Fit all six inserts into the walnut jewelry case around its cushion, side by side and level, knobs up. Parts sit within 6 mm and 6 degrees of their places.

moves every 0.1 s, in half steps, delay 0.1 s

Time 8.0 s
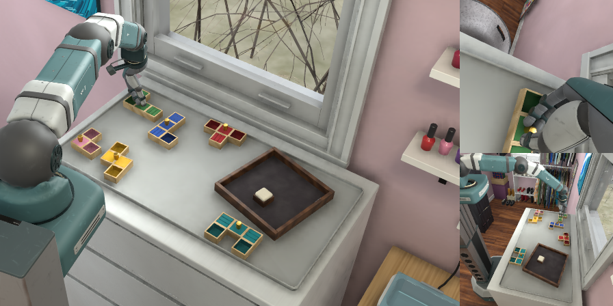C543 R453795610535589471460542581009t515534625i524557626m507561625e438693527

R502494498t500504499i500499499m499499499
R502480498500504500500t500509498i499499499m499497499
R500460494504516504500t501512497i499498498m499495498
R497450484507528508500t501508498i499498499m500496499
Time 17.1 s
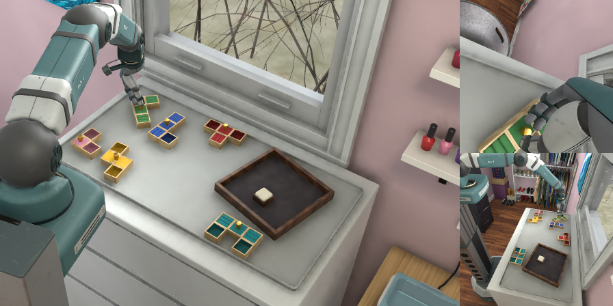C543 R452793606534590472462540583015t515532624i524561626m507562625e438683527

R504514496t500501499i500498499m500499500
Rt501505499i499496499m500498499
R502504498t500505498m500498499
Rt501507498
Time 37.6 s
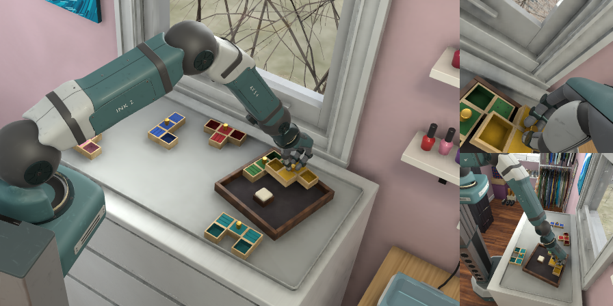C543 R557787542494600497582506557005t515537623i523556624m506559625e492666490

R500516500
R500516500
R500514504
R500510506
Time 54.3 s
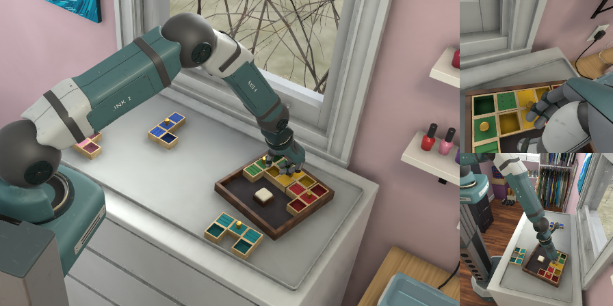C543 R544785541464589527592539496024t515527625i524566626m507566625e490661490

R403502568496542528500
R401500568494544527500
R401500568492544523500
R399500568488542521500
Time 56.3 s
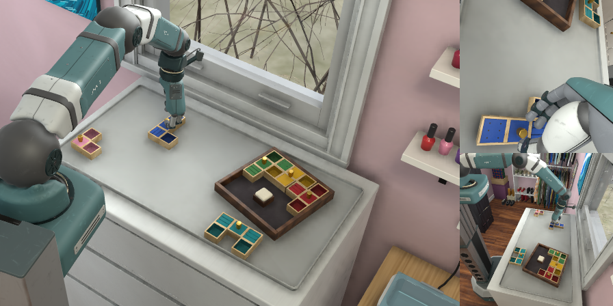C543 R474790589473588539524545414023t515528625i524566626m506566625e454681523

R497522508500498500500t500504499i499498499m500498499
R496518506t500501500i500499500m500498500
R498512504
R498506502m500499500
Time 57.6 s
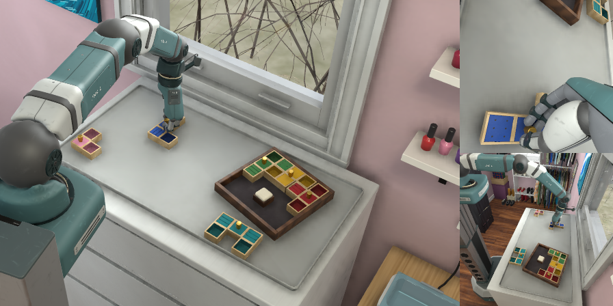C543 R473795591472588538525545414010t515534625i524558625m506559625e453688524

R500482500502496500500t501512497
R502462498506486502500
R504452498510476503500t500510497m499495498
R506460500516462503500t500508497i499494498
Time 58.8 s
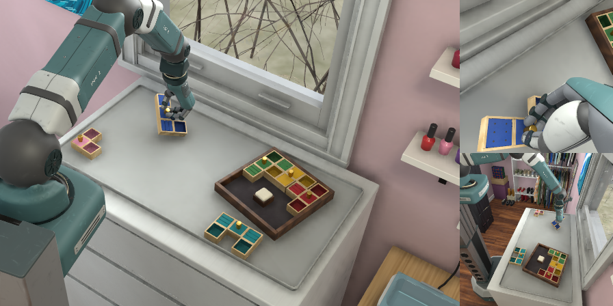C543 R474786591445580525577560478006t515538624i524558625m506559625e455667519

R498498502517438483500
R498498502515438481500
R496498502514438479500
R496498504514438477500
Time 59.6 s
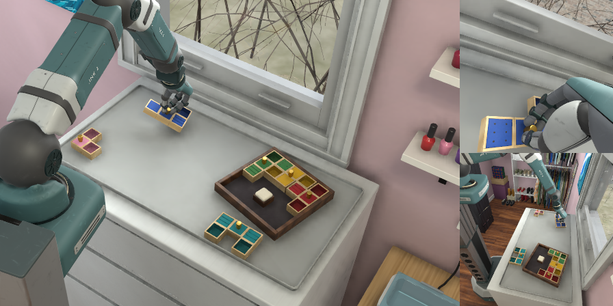C543 R473786591463593497571530563005t515538624i524557625m506559625e454662518

R496528498505470484500
R498532500501484492500
R498530502
R498522500
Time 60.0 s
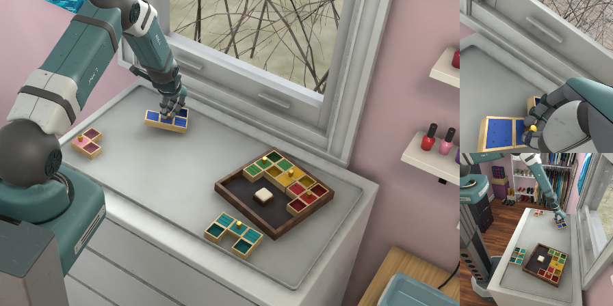C543 R473791591476597494557519580005t515538624i524557625m506559625e454665519

R500512498
R500508498
R500504500
hold
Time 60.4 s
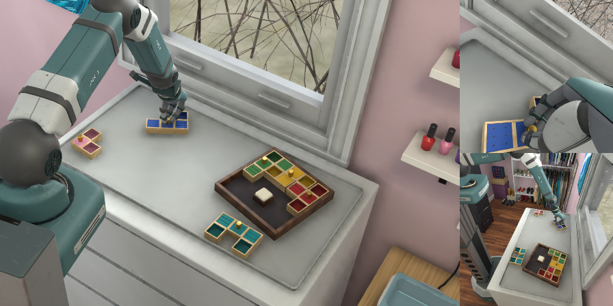C543 R473795591476597493557519580006t515537624i523557625m506558624e454668520

hold
R500498500t500506499i499497499m500497499
Rt500502500i500499500m500499500
R500494500t500499500i500501500m500501500
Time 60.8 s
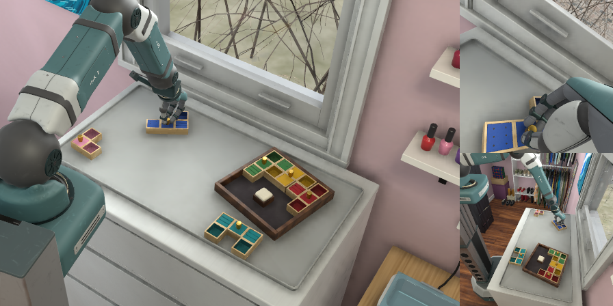C543 R473795591476597494557519580006t515537624i523557625m506558624e454668520

R502490500t500497500i500503500m500503500
R502484500t500495500i500505500m500505500
R500480500t500492500i500508500m500508500
R498478502498496498500m500505500
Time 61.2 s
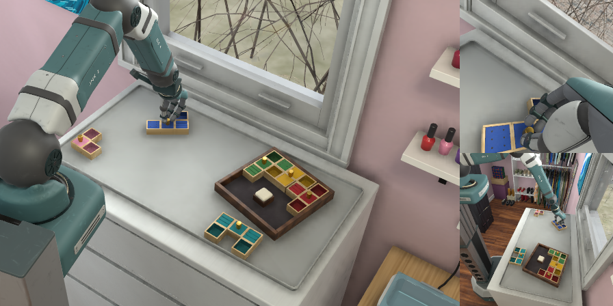C543 R473793591476597494557519580012t515534624i523560625m506561625e454666519

R498482504496488496500t500496500m501503500
R497490508487470491500
R495496510479452486500
R495500512473440484500
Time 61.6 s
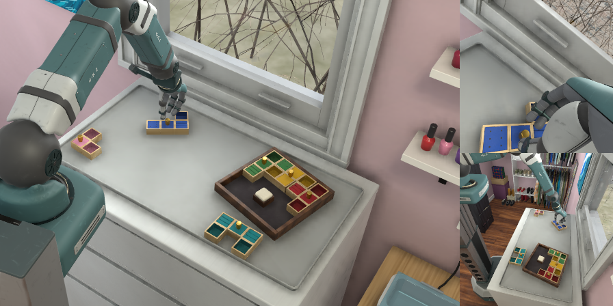C543 R473789591481597487549521585023t515528624i524566625m506566625e453664519

R495502512473438486500
R495500510481452489500
R496500506488468495500i500500501
R498500502494484496500
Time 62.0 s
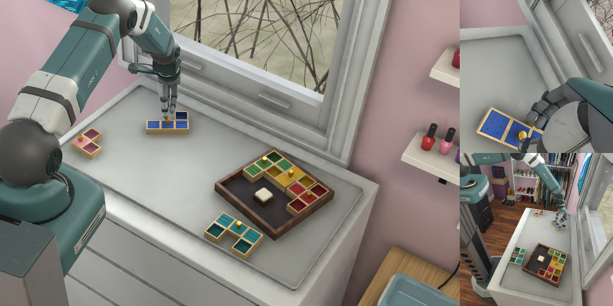C543 R473789593501594466514534593024t515527624i524566625m507566625e452670522

hold
R498500500500500500500
hold
R500502498t500505500i500494500m500496501
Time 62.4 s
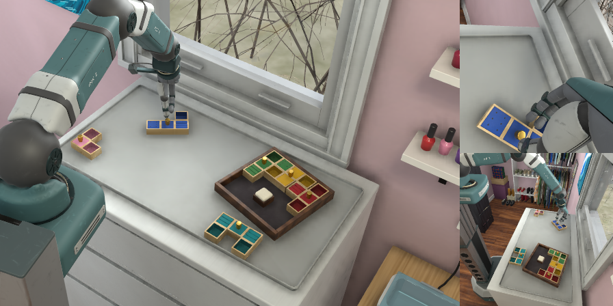C543 R473789593505593463508536593024t515527624i524566626m507566625e451672522

R502510496
R501520492t500505500m500496500
R501526490i500497499
R501524492t501506498i500496498m500497498
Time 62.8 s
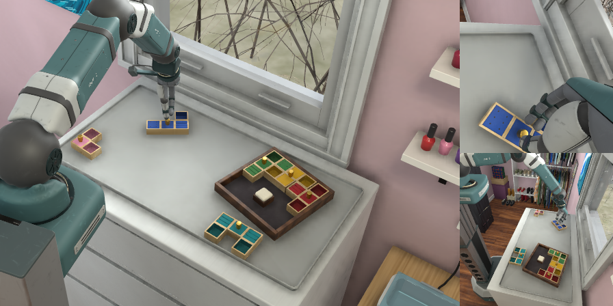C543 R473791592505593463508537593015t515532624i524561626m507563626e452673522

R500518494t500501500i500500499m500498500
R500512496i500502500
R500508498t500498501i500502501m500501501
Rt500503499i500499500m500499499
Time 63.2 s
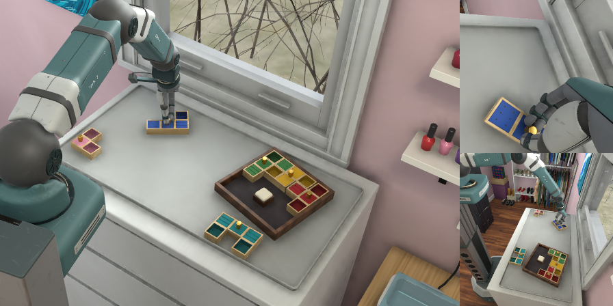C543 R473795591505593463508537593011t515534624i524560625m507561625e452675523

Rt501507498i500498500m500498499
Ri500498500
Rt500503499i500499500
Rt500505499i500499500
Rt500506498i500498499m499497499
Rm500498499
Rm500498499
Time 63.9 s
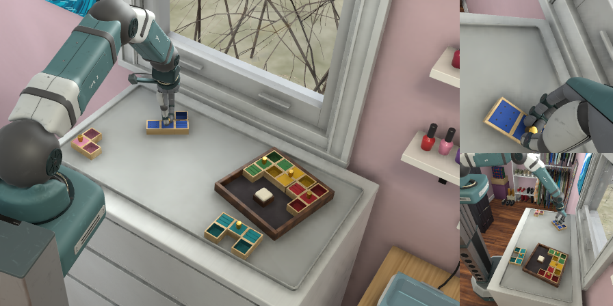C543 R473796591505593463508536593008t515535624i524557624m506560624e452675523

Rt501505499i499499500
R502498500
R500490500
R500478500
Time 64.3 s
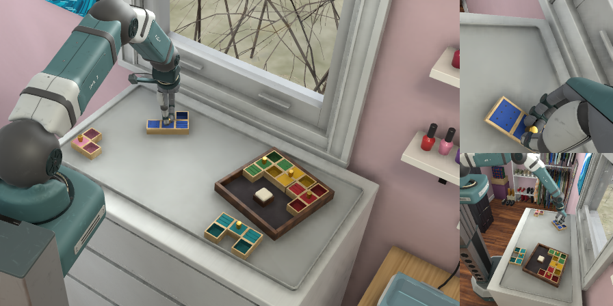C543 R473795591505593463508537593008t515536624i523558625m507560624e452675523

R502458498500502500500
R508442493t500504499i500497499m500497499
R520436476502506500500i500496499
R537440455504512500500t500505499m500496499
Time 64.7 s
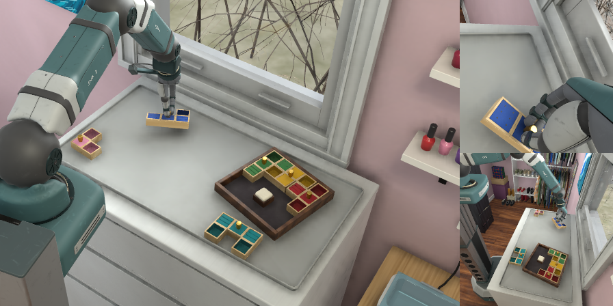C543 R474786590504593463509536593007t516537624i524558625m507560624e452668521

R555454436506518500500t500506498i499496499
R568472420508524499500t500507498m499496499
R573486412510526497500t500508498i499496499m499495499
R575496410510526497500m499495498
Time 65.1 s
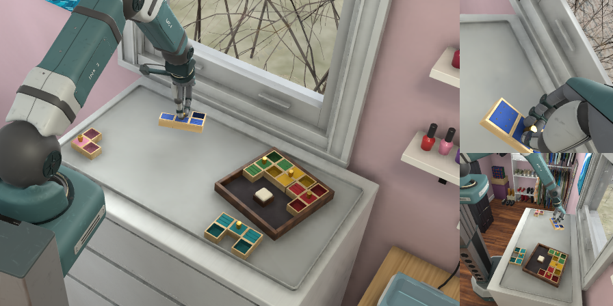C543 R486778576500595469524530592006t515537624i523557625m506559625e457654513

R575500412508526497500
R575500412508528497500i499496499m500495498
R575498410508528497500
R575498410508528495500
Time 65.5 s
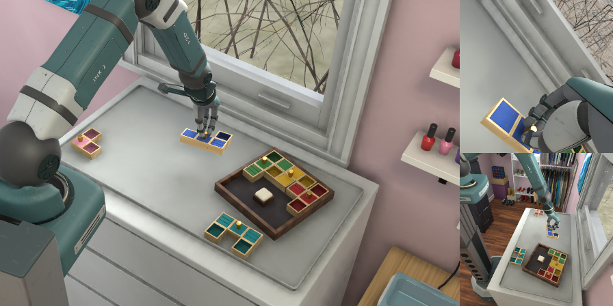C543 R501777557496597476543523587005t515537624i523556625m506559625e466646504

R577500410508528495500
R577500410508530495500
R575500408508530495500
R575500408508530495500
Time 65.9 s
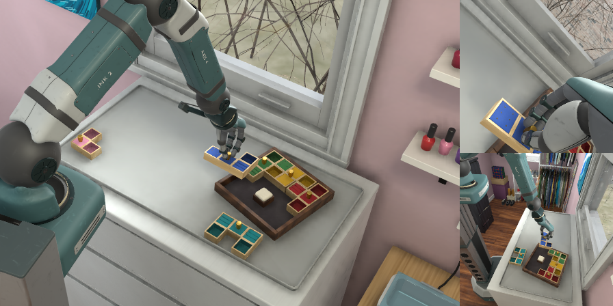C543 R517777538495598483562516577005t515537624i523556625m506559625e475643494

R575500408508530493500
R573500410508528493500
R566504419506526494500
R555512432506522496500
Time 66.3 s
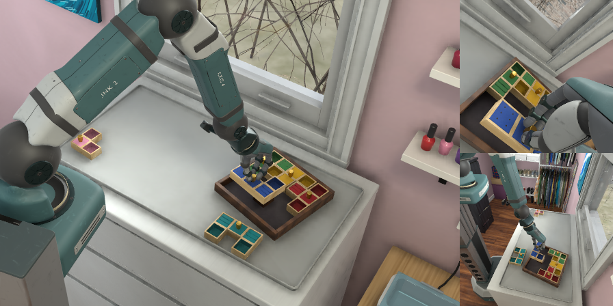C543 R532778520496599490578509562005t515537624i523556625m506559625e483642484

R535524457504514496500
R518530479
R507526491
R502518496
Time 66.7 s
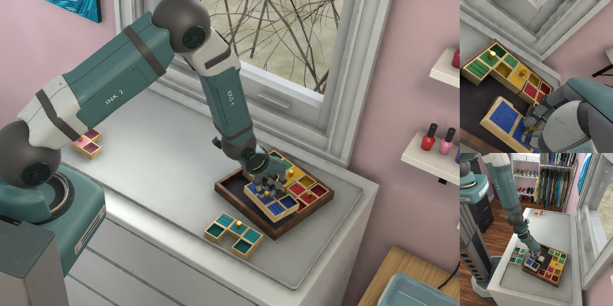C543 R539783512497600493583506556005t515537624i523556625m506559625e489646480

R500508498500500500500
hold
hold
R498502502498494496500
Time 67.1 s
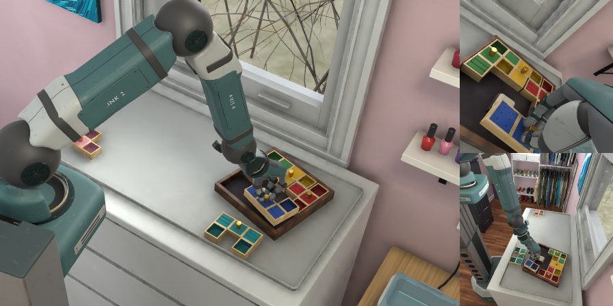C543 R539784512497600493583506555005t515537624i523556625m506559625e490648480

R496504502496488494500
R494508502496488494500
R494510502496490494500
R496506502498494496500
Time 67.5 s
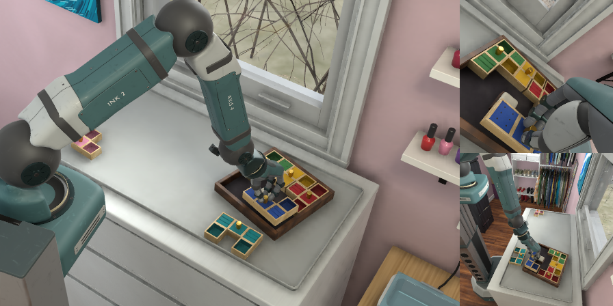C543 R538786512501599490579505561005t515537624i523556625m506559625e490649481

hold
R500500500i499496498m500494497
hold
hold
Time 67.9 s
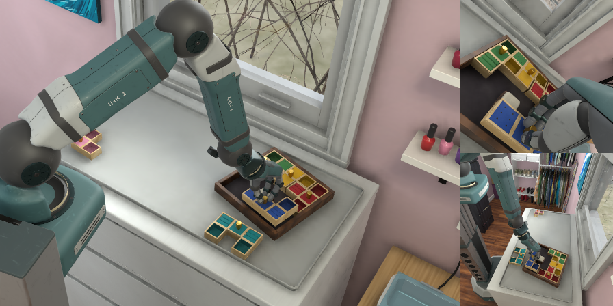C543 R538786512503599489578505563005t515537624i523556625m506559625e490650481

R500504500
R500508500500498500500
R500510500
R500510500
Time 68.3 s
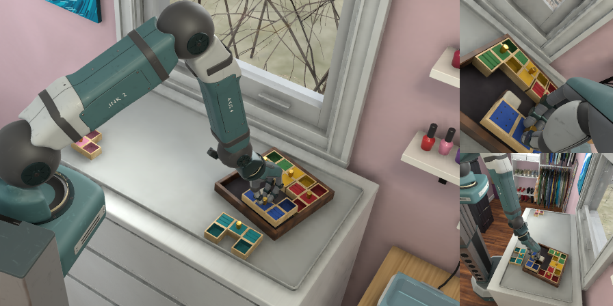C543 R538788512503599489578505563005t515537624i523556624m506559625e490651481

R500508500
R500508500
R500510498500500500500
R500510498
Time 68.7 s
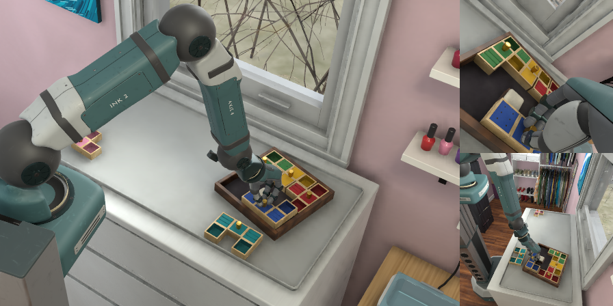C543 R538790512503599489577505563005t515537624i523556624m506559625e491652482

R502508498
R502508498
R500508498
R500510496
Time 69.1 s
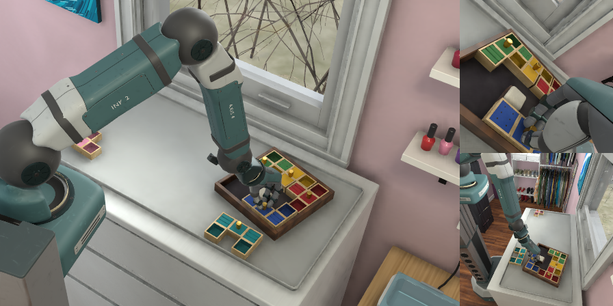C543 R538792512503599489578505563005t515537624i523556624m506559625e492654482

R500510496
R500508498
R500506498500500500500
R500502498
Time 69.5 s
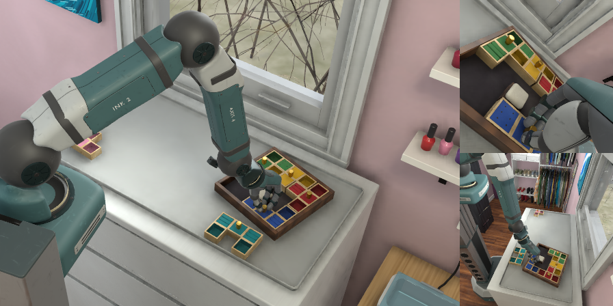C543 R538794512503599489578505563005t515537624i523556624m506559625e493656482

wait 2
Rt500503499i500498500m500497499
R500498498t500499500i500499500m500499500
R500496498t500498500i500502500m500502500
R500492500t500496500i500504500m500504500
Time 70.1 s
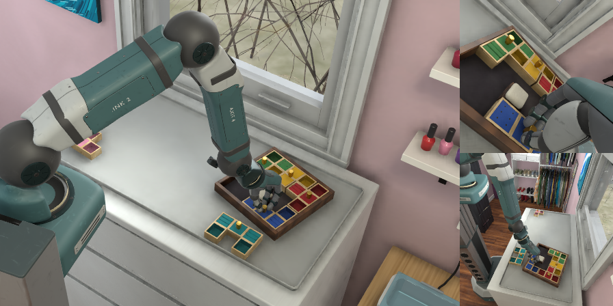C543 R538793512503599489578505563007t515536624i524556625m506559625e493656482

R500484500t500491500i500508500m500508500
R498476498t500492500i500510500m500508500
R494468496498498502500i500506500m500504500
R489466493493496509500t500498500
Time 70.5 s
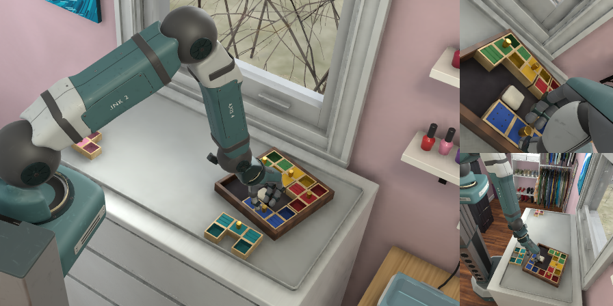C543 R538790511503599489578505563023t515528624i524565625m506567625e492653482

R472478480479490520500m500499500
R457494467470482532500
R453508464469480537500
R457518467473480534500
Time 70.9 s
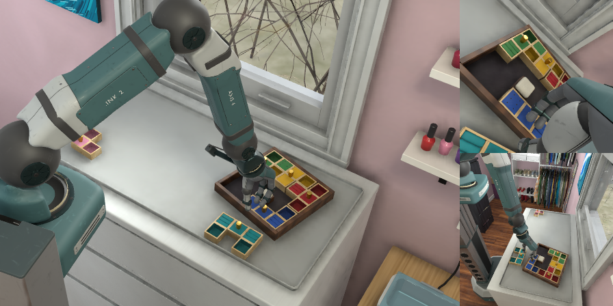C543 R531786506488595473569528567024t515527624i524566625m506567625e489647480

R472520478482486523500
R485516489491494513500
R496508496
hold
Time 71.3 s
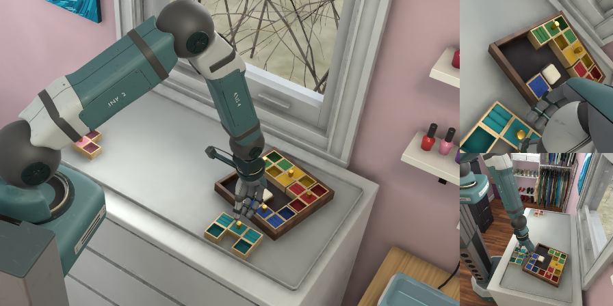C543 R525789501477589460557545568024t515527624i524566625m506567625e490649480

hold
R498510498t500505500i500497500m500495500
R496522494
R493526492i500497500m500495500
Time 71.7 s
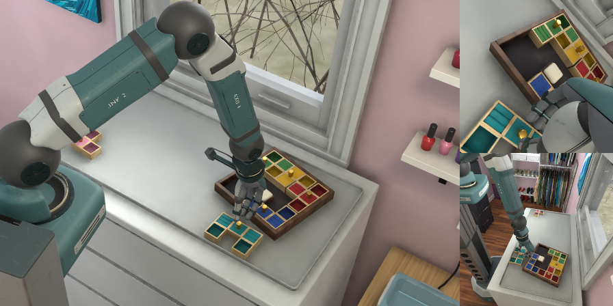C543 R524791501477589460557545568021t515529624i524565625m506565625e491650481

R495522492500502500500t500503500i500496500
R495518492i500499500
R498512494t500506499i500498500m500497499
Rt500501500i500501501m500499500
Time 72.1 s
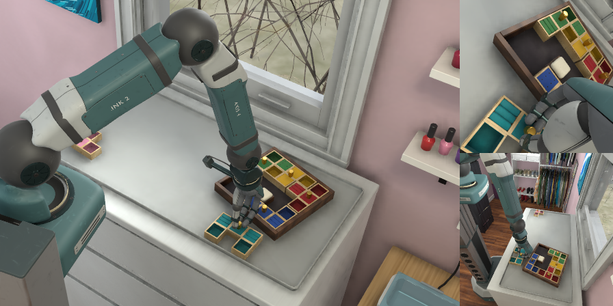C543 R524795499477589461558545568013t515533624i523561625m506561625e493654481

R498504498t500504498i500500501m500498499
Rt501508498i500499500m500497499
Rt501507498m500498499
Rt501508498m500497499
R500504498t501509498i500499500m500497499
hold
Rt501509497i500498499m500497499
Rt501510497
R500496500
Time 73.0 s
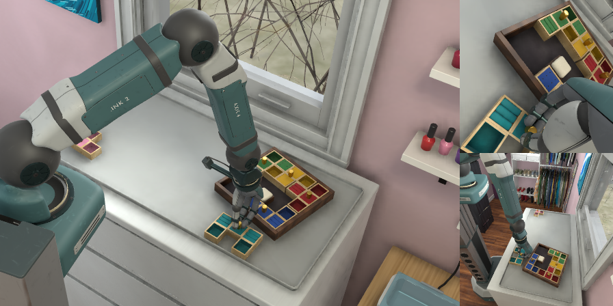C543 R523796499477589461558545568008t515535624i523558624m506558624e493654481

R500484500
R500464498
R500448498t500506498i499497500m500495498
R502438504
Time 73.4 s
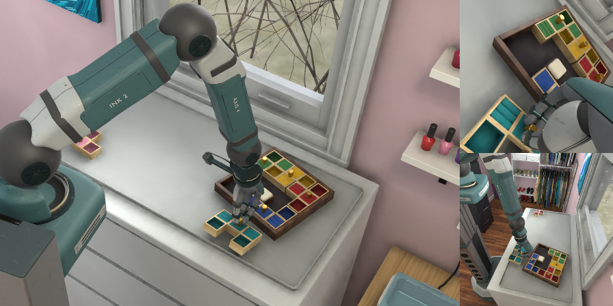C543 R523791499477589461558545568006t516537623i524559624m506559625e491651480

R507440511502502498500
R523452532504506496500
R536466551508510495500
R550482570510512493500
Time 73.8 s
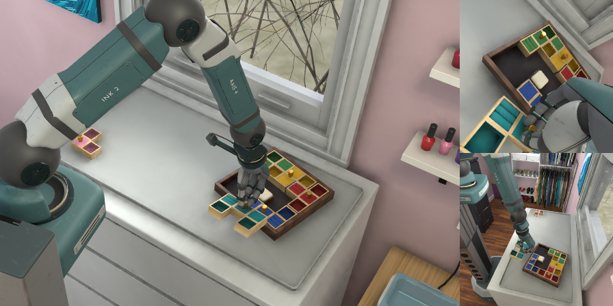C543 R527779504478591464561542567006t516537623i523558625m506558625e487643478

R556494580513514491500
R559498584515516489500
R559500584515516491500
R552504574513514493500
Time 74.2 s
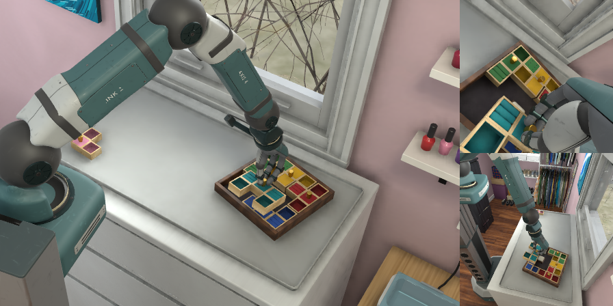C543 R539778521480595475571532563006t516537623i523558625m506558625e487647483

R541512559511512493500
R525522538508508495500
R511528517
R502524506502500498500
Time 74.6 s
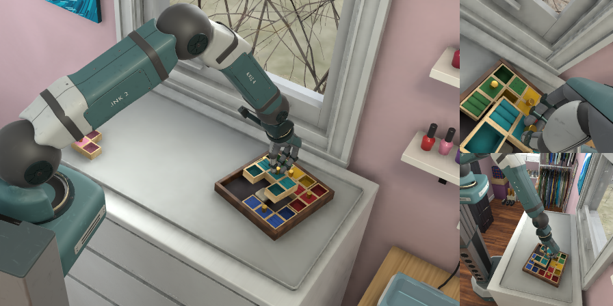C543 R547781532482597482576525560006t516537623i523558625m506558625e489655488

R500516502
hold
hold
R500500498
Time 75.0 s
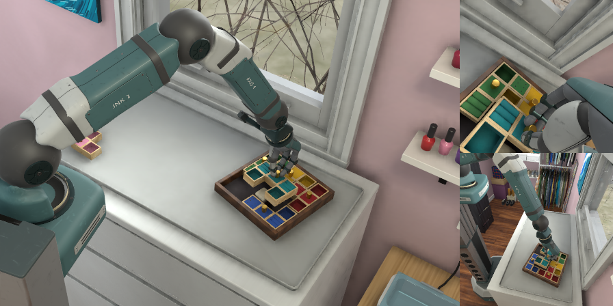C543 R547784533483597483576524560006t516537623i523558625m506558625e490659489

hold
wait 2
R498502500502498496500
R496504498502496494500
R496508498502496494500t499505498i499497498
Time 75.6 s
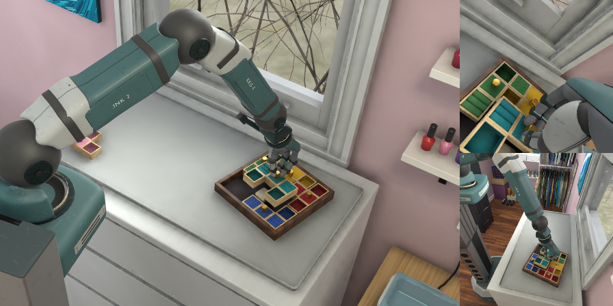C543 R547785533484597484576522561006t516537623i523558625m506558625e490659489

R498510500502496496500
R498508500
hold
hold
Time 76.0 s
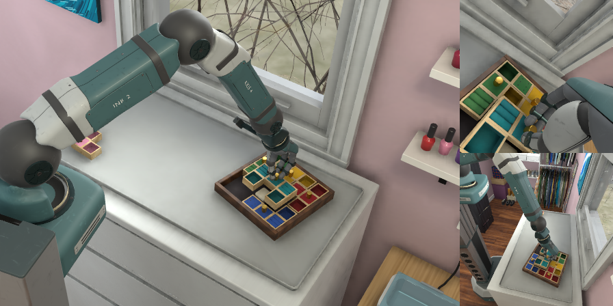C543 R546787533487598484575520563007t515536623i523558624m506558625e490659489

hold
R502498500
R504496500500502502500
R504498500
R502504500
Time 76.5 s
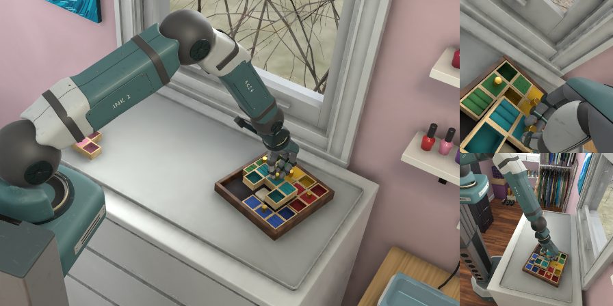C543 R547786533486598484576521562007t515536623i523558624m506558624e490659489

R500510498
R500510498
R500508500
R500508500
